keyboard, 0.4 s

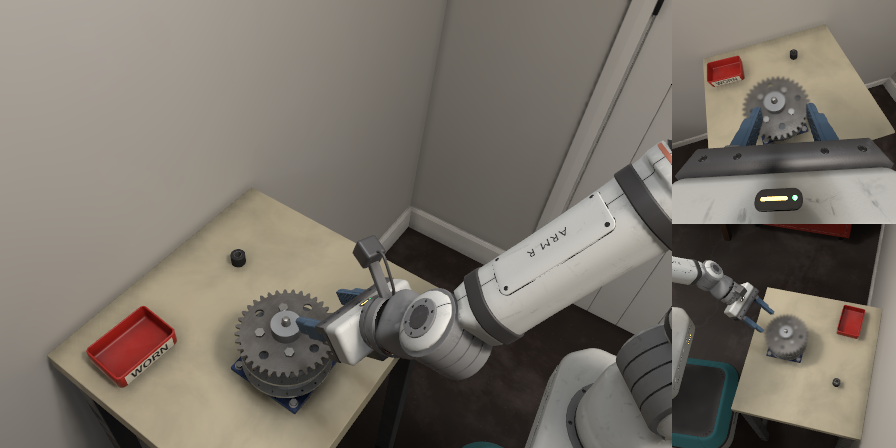R 9 612 429, -51 65 56, 75 1 66, 58. Camera 792, 3 72 69, 100 -4 0

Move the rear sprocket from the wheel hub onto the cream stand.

> a10 f13 w3
